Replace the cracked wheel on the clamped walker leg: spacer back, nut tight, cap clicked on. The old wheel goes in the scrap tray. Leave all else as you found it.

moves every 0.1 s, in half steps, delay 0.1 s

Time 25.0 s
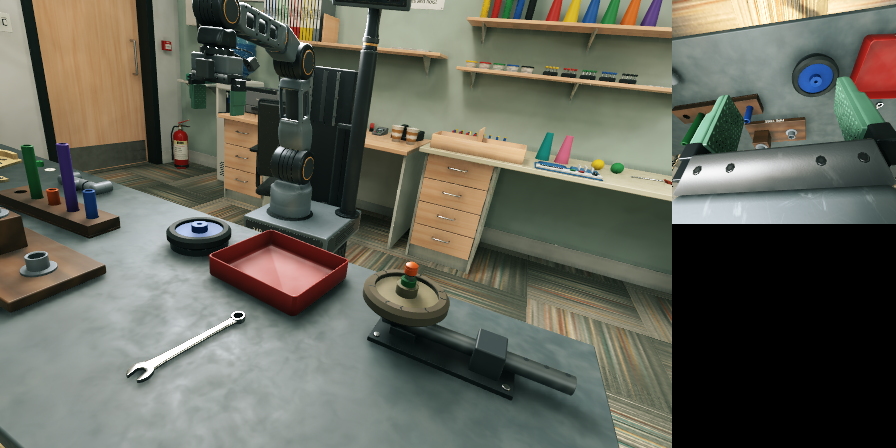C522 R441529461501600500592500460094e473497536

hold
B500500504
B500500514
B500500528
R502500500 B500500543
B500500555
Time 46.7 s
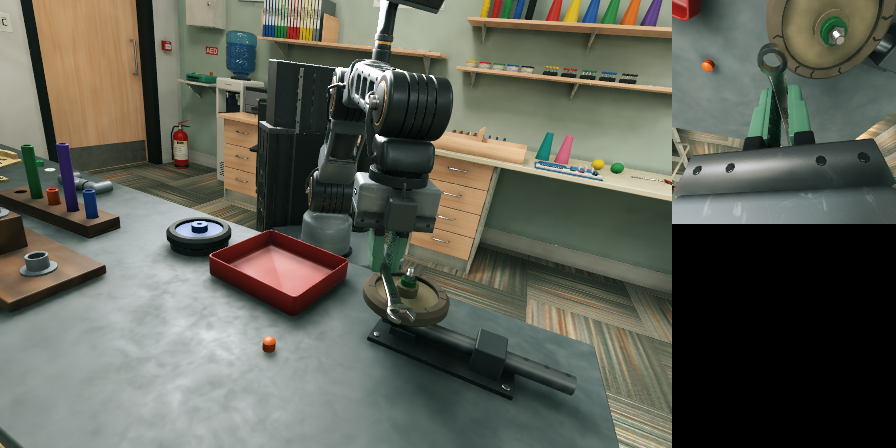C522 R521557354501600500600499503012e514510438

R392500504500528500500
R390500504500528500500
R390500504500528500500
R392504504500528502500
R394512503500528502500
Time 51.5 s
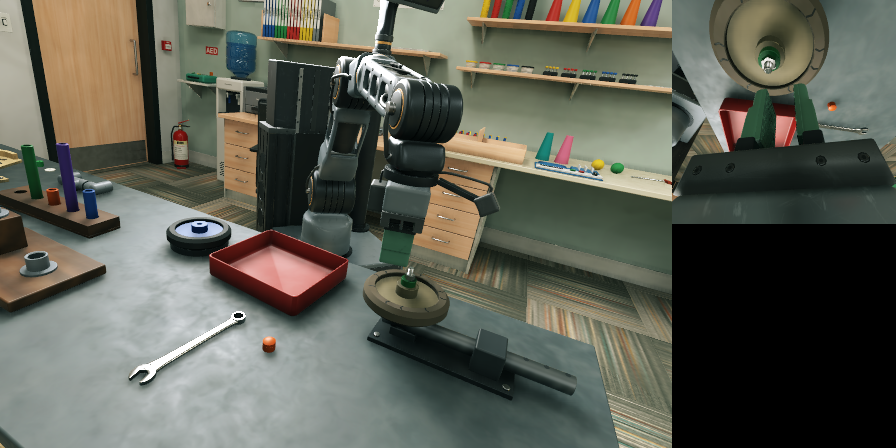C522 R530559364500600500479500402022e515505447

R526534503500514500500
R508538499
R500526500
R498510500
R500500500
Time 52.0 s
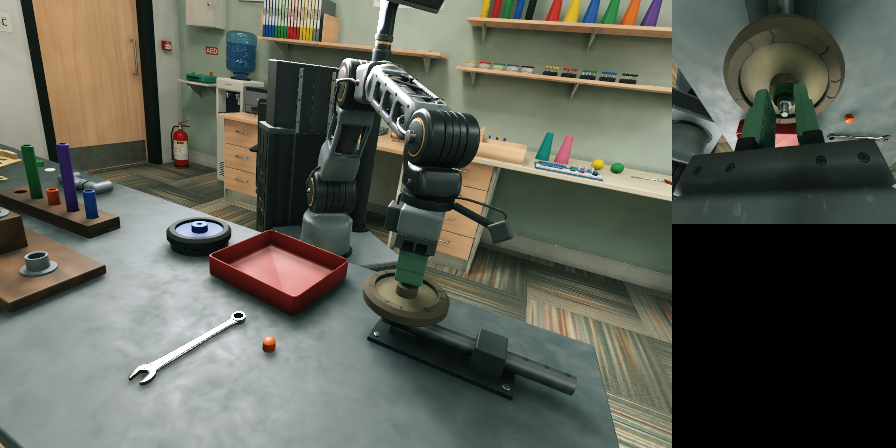C522 R537566365500600500467500406022e517506446

hold
R500500500500500500478
hold
hold
hold
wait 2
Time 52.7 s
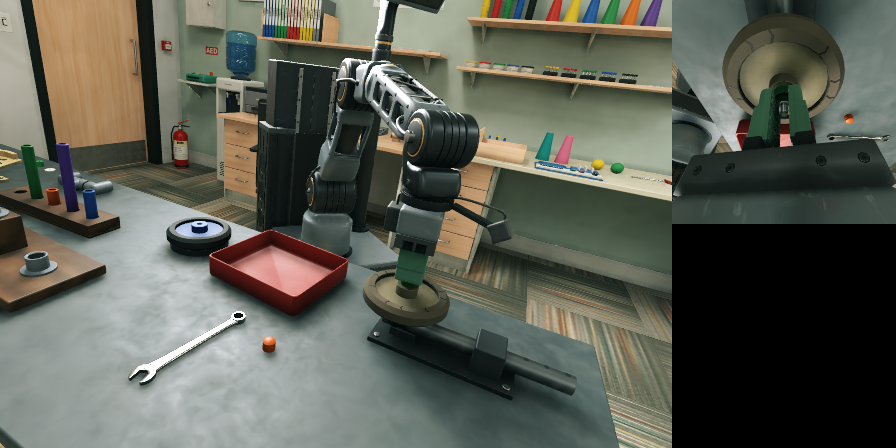C522 R537566365500600500467500406013e517506446

R500500502500494500500
R500500500500464500500
R500500500500430500500
R500500500500406500500
R500500502500394500500
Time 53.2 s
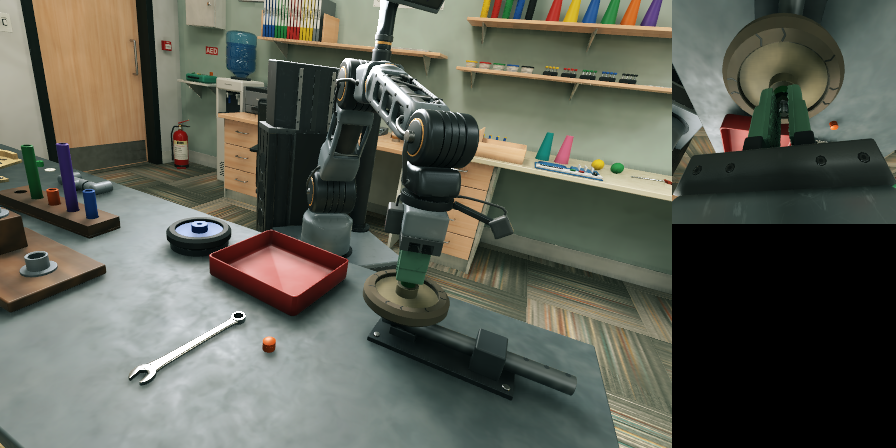C522 R537566365500600500492500400012e517506446

R500500502500390500500
R500500502502390502500
R500500502502390502500
R500500502500388502500
R500500502500388500500
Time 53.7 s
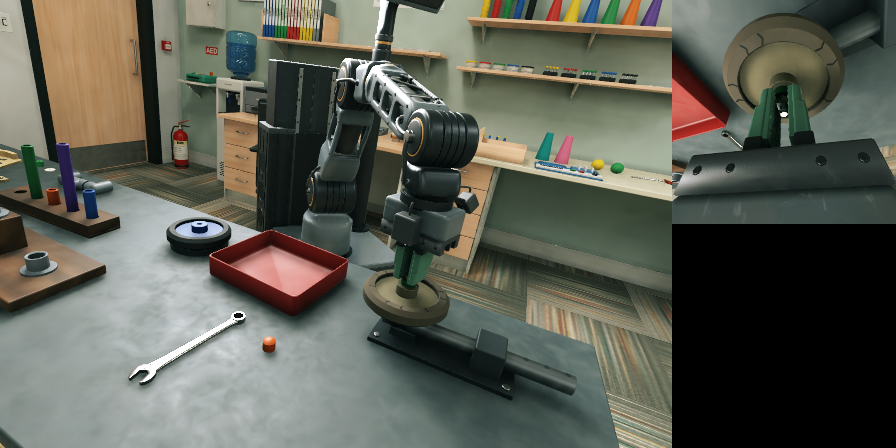C522 R537566364500600500580500440012e517506446

R500500502502388502500
R500500502500388502500
R500500502500388500500
R500500502500390502500
R498500502500390502500
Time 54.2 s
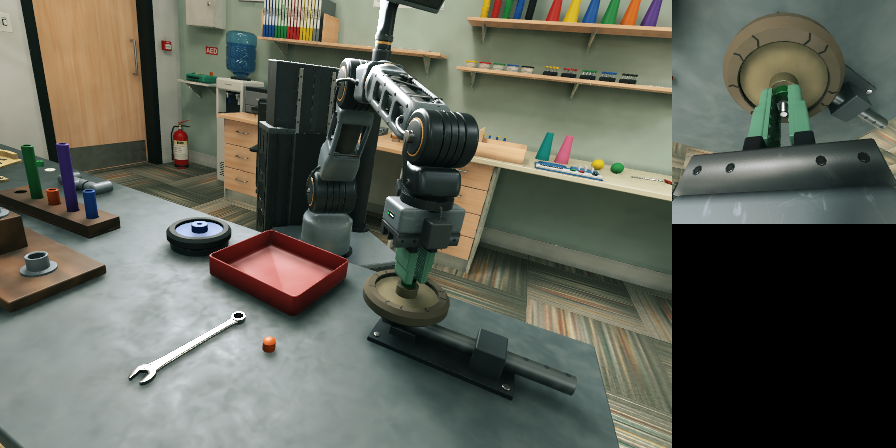C522 R537566364501600500592500538012e517506446

R498500502500388502500
R498500502500388502500
R498500502500390502500
R498500502500390502500
R498500500500388502500
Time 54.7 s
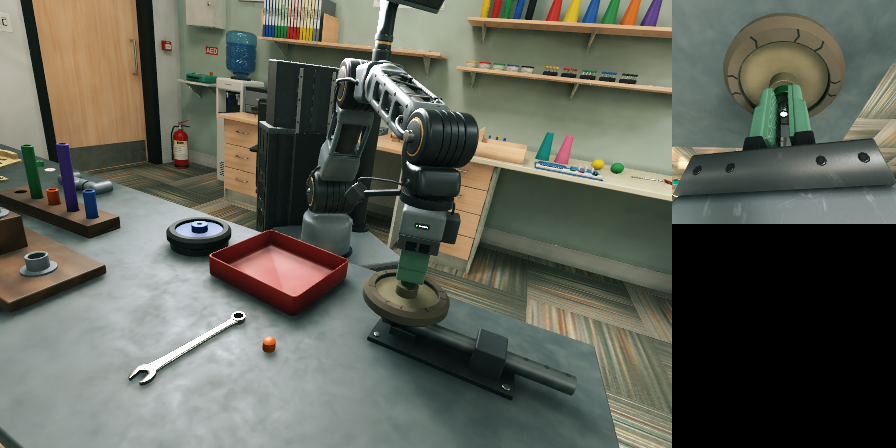C522 R537566365501600500515500599012e517506446

R498498500500388502500
R498498500500388502500
R498498500500390502500
R498498500500400502500
R498498500500414502500
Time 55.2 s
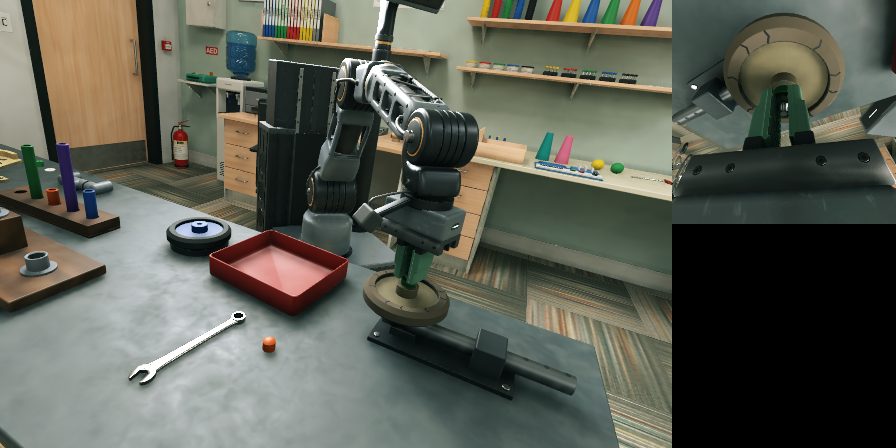C522 R537566365501600500423500564012e517506446

R498498500500448500500
R498500500498480500500
hold
hold
R498500500500502500510
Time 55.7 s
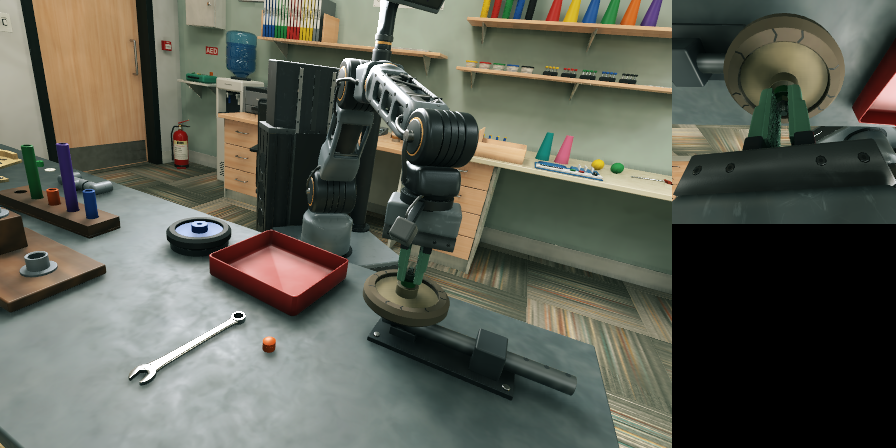C522 R537566365501600500404501527012e517506446

R498500500500502500509
hold
hold
R502500500500506500500
R502500500500538500500
R502500500500576500500
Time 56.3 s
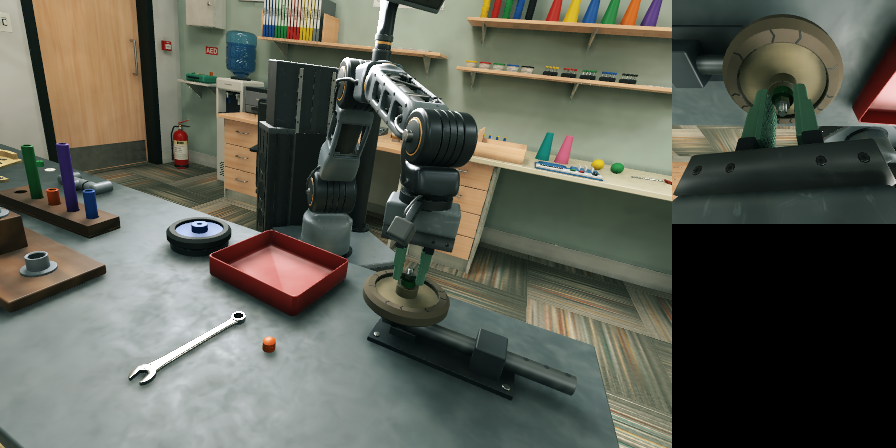C522 R537566365500600500404501529021e517506446

R500500500500600500500
R500500500500608500500
R500500500500610500500
R500500500500610498500
R500500500500612498500
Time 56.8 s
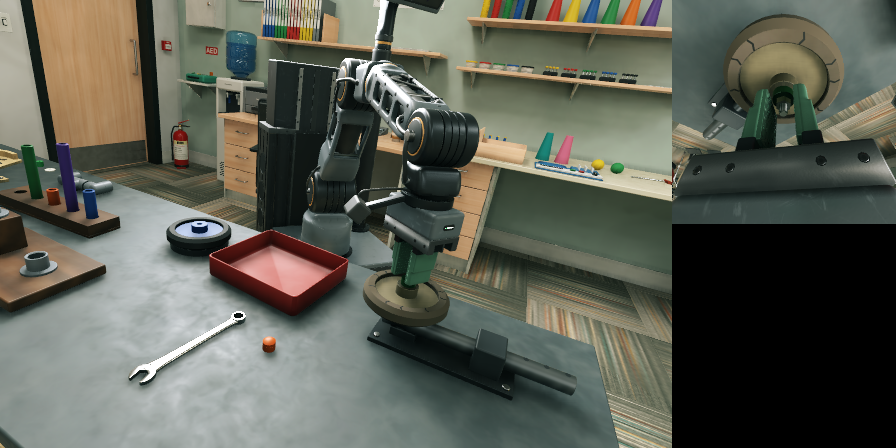C522 R537566365500600500461500592021e517506446

R500498500500612500500
R500500500500610500500
R500500500500610498500
R500500500500612498500
R500500500500612500500
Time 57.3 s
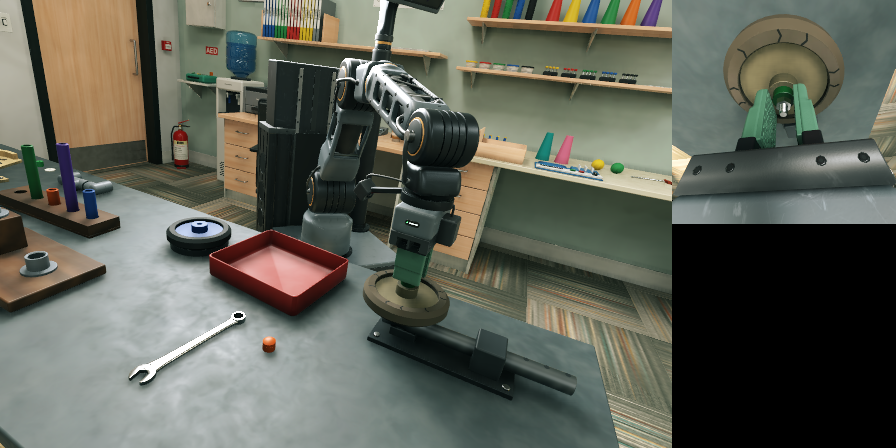C522 R537566365500600500558500581021e517506446

R500500500500612500500
R498500500500612498500
R498500500500612498500
R500500500500610500500
R500500500500610500500
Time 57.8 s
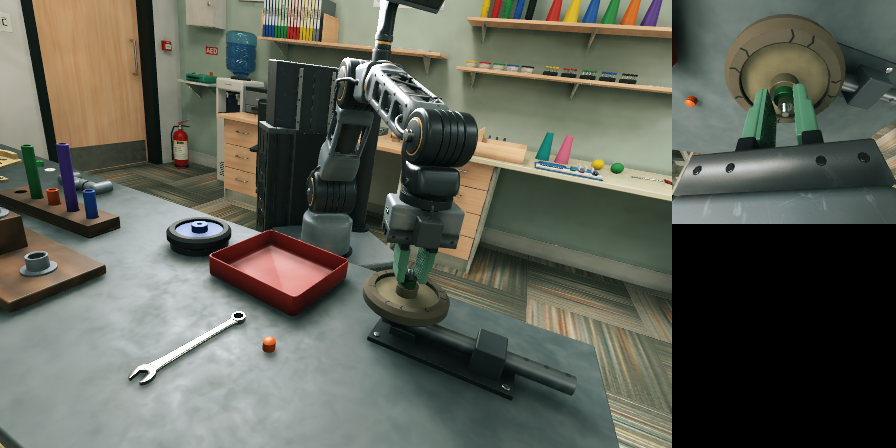C522 R537566365500600500600500491021e517506446

R500500500500612498500
R500500500500612498500
R500500500500610500500
R500500500500610500500
R500500500500612500500
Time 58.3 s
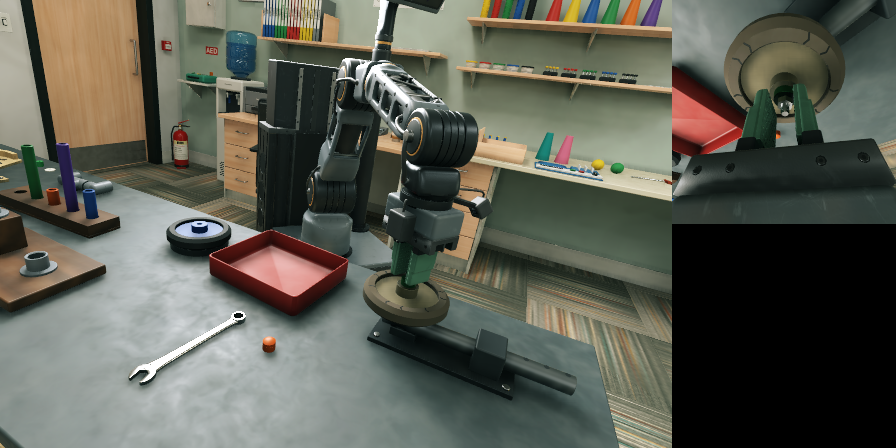C522 R537566365500600500544500410021e517506446

R502500500500612498500
R502500500500610498500
R500498500500604500500
R500498500500592500500
R500500500500556500500
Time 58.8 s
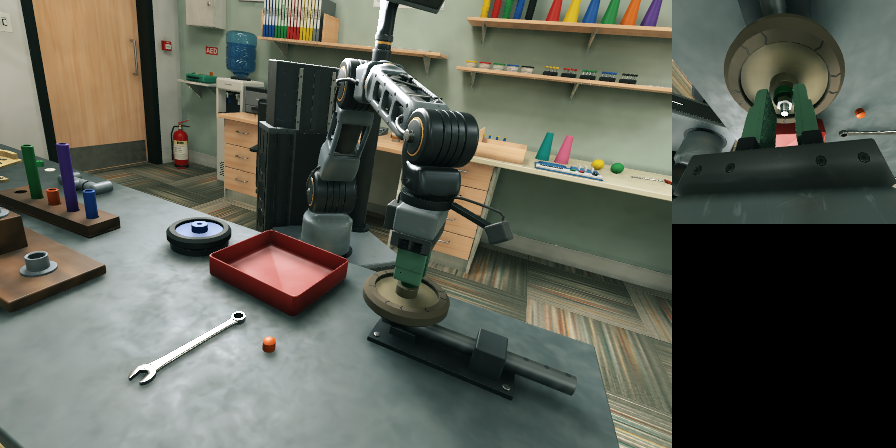C522 R537566365500600500447500415021e517506446

R500500500500520500500
hold
R500500500500500500479
hold
hold
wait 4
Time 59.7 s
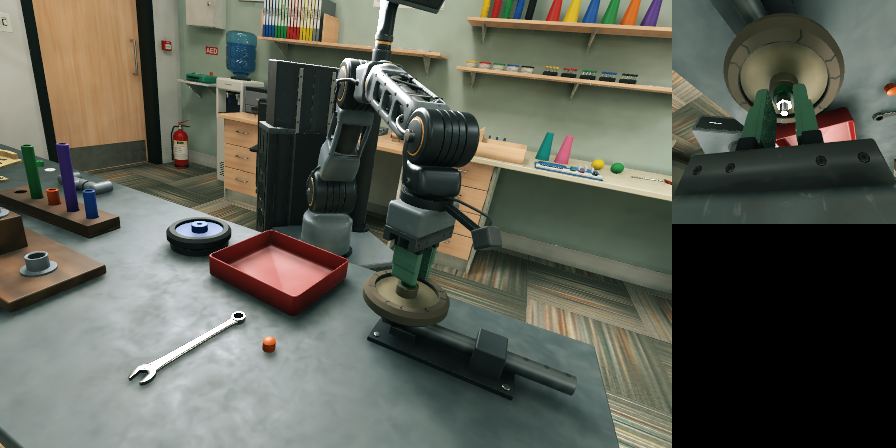C522 R537566365500600500428500431021e517506446

hold
hold
hold
R500500500500494500500
R500500500500460500500
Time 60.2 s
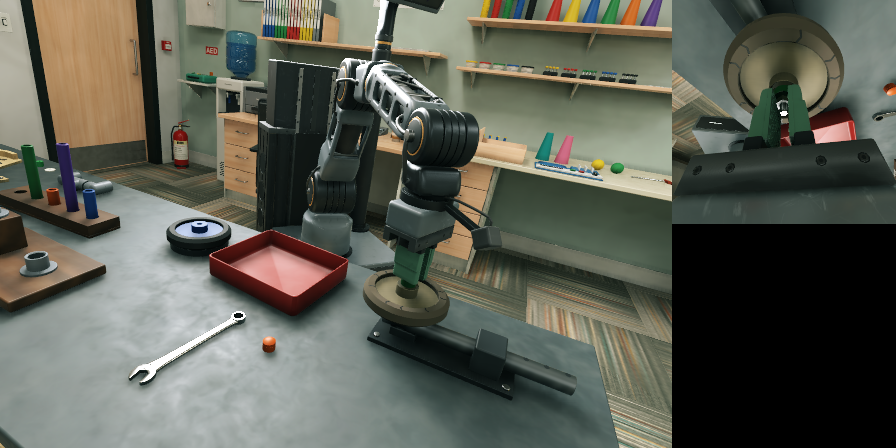C522 R537566365500600500428500431012e517506446

R500500500500424500500
R500500500500402500500
R500500500500394500500
R500500502500390502500
R500500502500388502500
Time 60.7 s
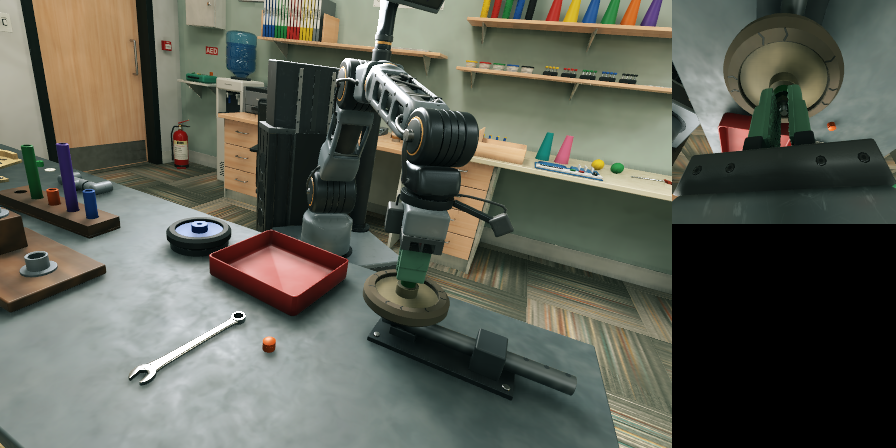C522 R537566365500600500497500400012e517506446

R500500502500388500500
R500500502500390500500
R500500502500390502500
R500500502500388502500
R500500502500388500500
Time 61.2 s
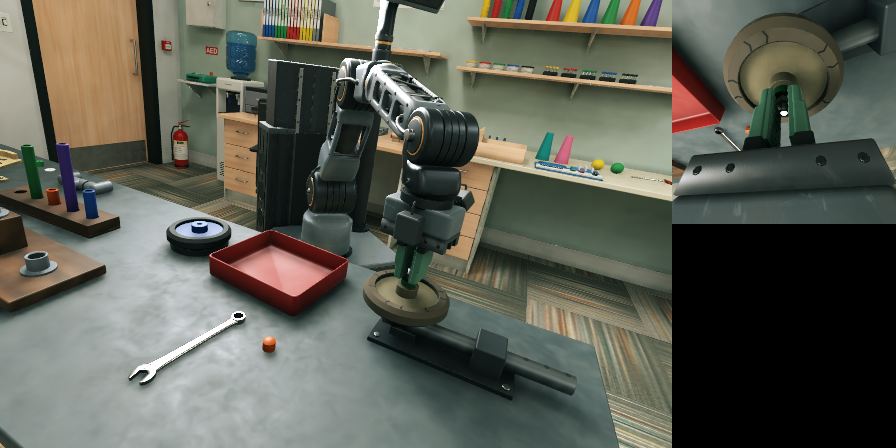C522 R537566364500600500584500446012e517506446

R500500502502388500500
R500500502500388502500
R500500502500390502500
R500500502500390502500
R500500502500388502500
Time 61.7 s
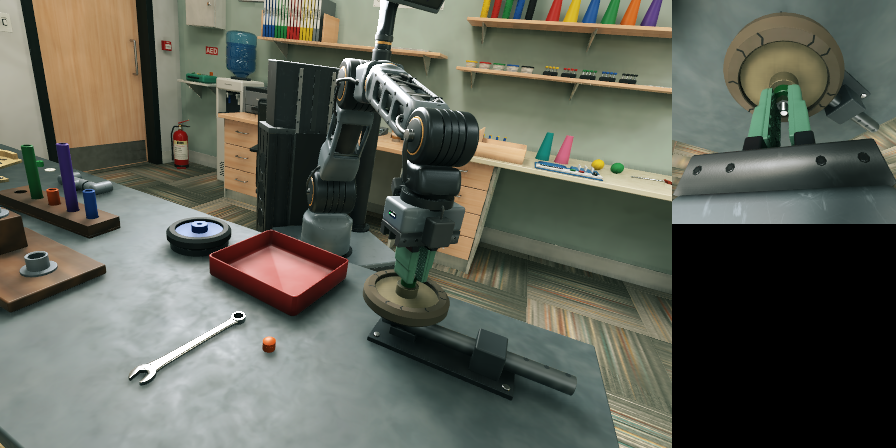C522 R537566364500600500590500544012e517506446

R500500502500388502500
R500500502500388502500
R498500502500388502500
R498500502500390502500
R498500500500390502500
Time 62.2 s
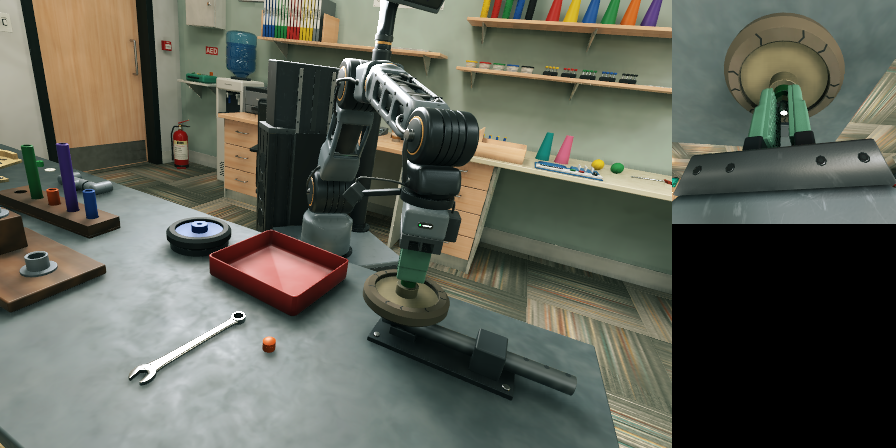C522 R537566365501600500518500598012e517506446

R498500500500388502500
R498500500500388502500
R498500500500390502500
R498500500500396502500
R498500500500408502500
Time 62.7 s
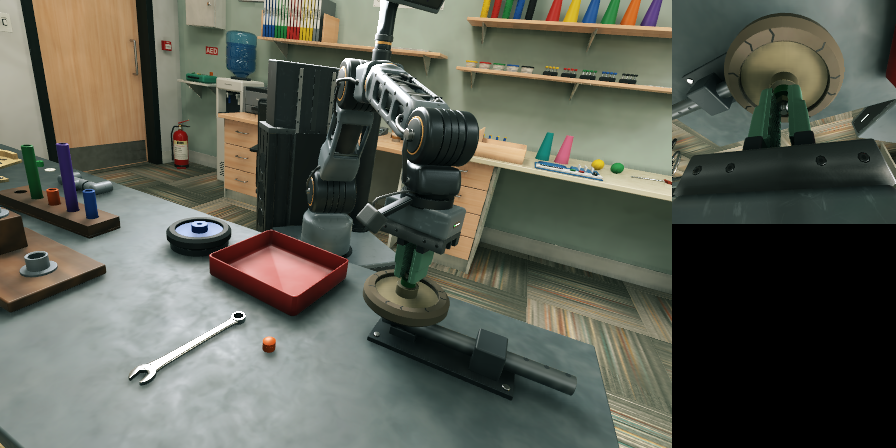C522 R537566365501600500419501559012e517506446

R498500500500444502500
R498500500500480502500
hold
R498500500500500500500
hold
hold
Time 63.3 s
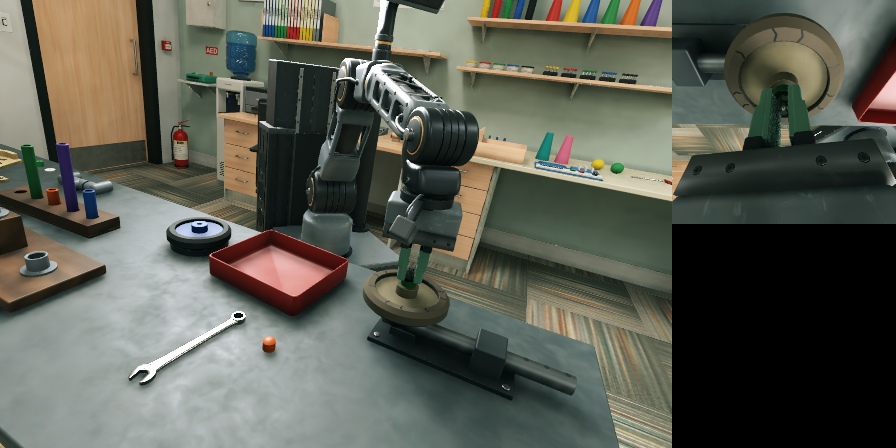C522 R537566365501600500404501527012e517506446

R500500500500500500500
hold
hold
hold
R500500500500500500510
R498500500500500500509
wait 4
R502500500500504500500
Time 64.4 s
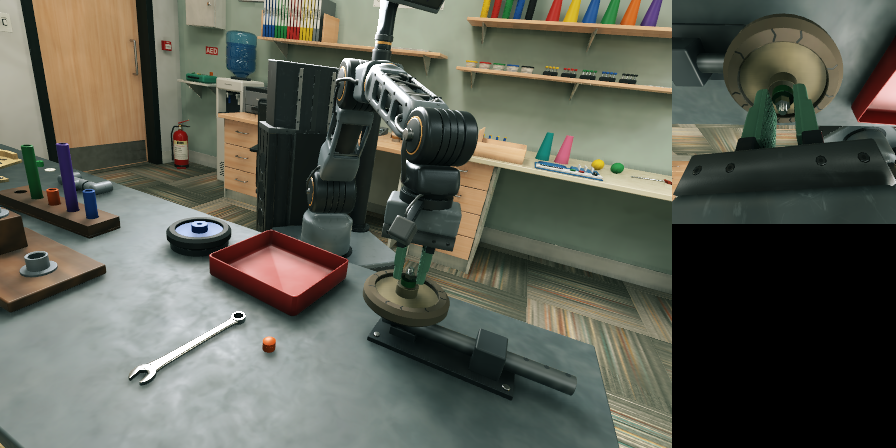C522 R537566365501600500404501527021e517506446

R500500500500534500500
R500500500500570500500
R500500500500594500500
R500500500500606500500
R500500500500610500500
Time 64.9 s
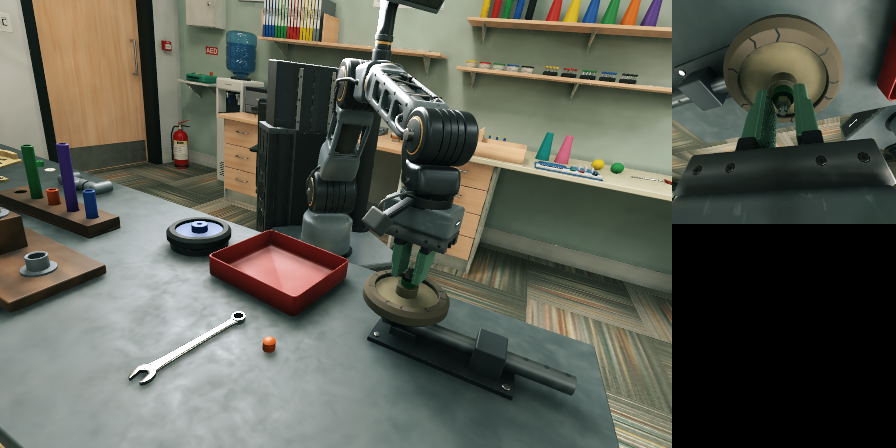C522 R537566365500600500425500566021e517506446

R500500500500612500500
R500500500500612500500
R500500500500612498500
R500500500500610498500
R500498500500610500500
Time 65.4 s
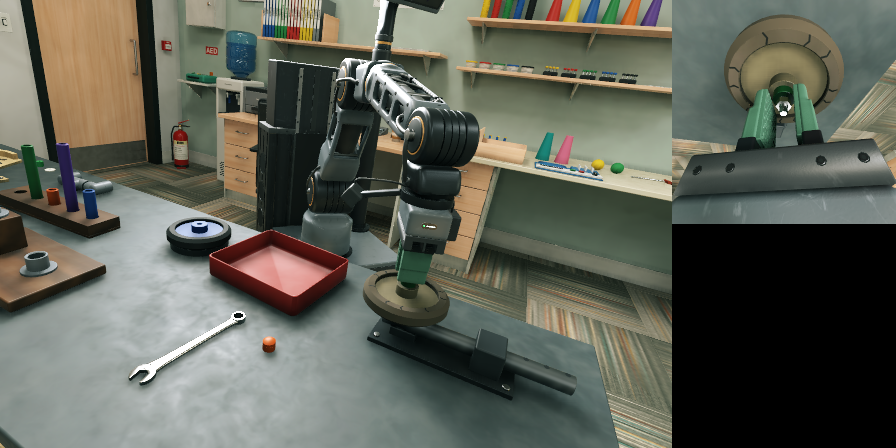C522 R537566365500600500507500600021e517506446

R500500500500612500500
R500500500500612500500
R500500500500612498500
R500500500500610498500
R500500500500610500500
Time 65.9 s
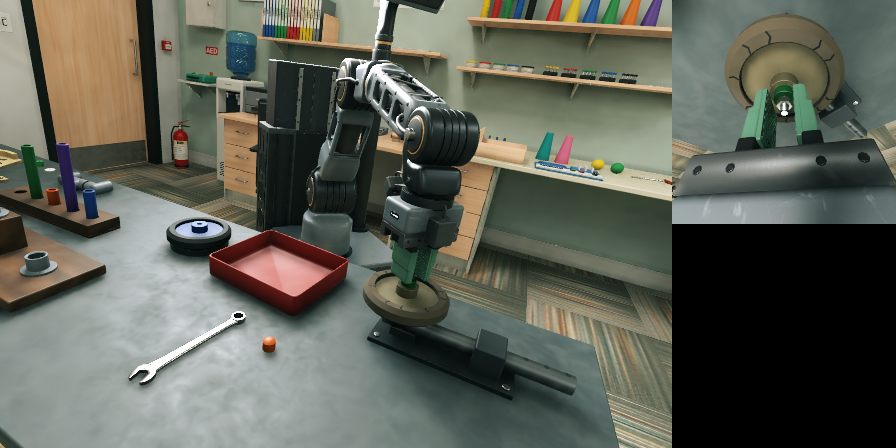C522 R537566365500600500589500545021e517506446

R500500500500612500500
R500500500500612500500
R500500500500612498500
R500500500500612498500
R500500500500610500500
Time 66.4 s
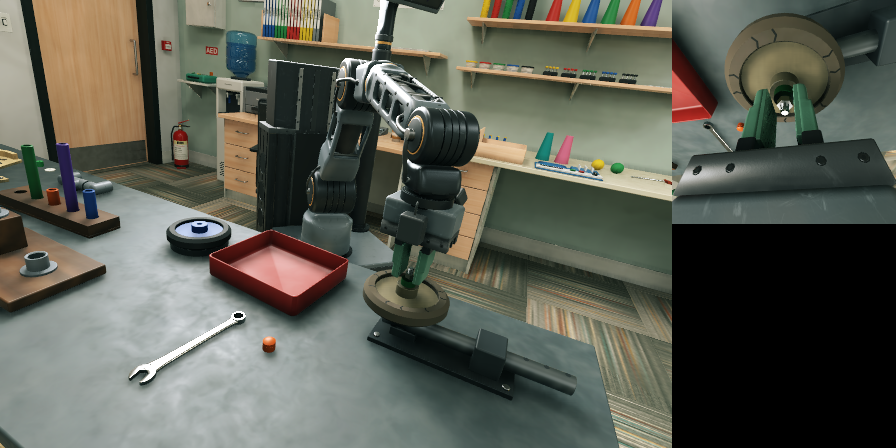C522 R537566365500600500579500438021e517506446

R500500500500610500500
R500500500500612500500
R500498500500612500500
R500500500500610500500
R500500500500606498500
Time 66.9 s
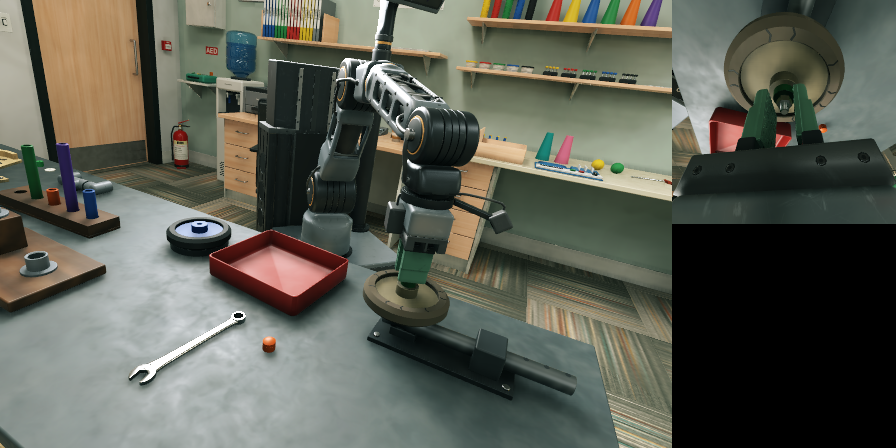C522 R537566365500600500488500401021e517506446

R500500500498598498500
R500500500500564500500
R500500500500526500500
hold
R500500500500500500479
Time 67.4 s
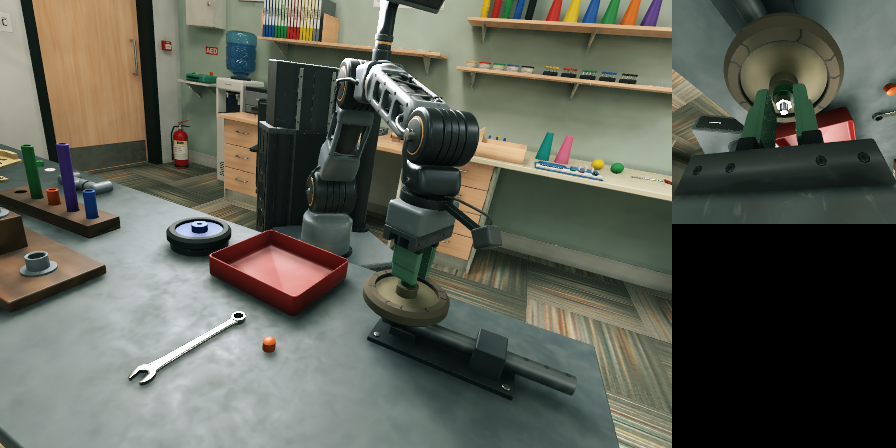C522 R537566365500600500427500431021e517506446

R500500500
hold
hold
hold
hold
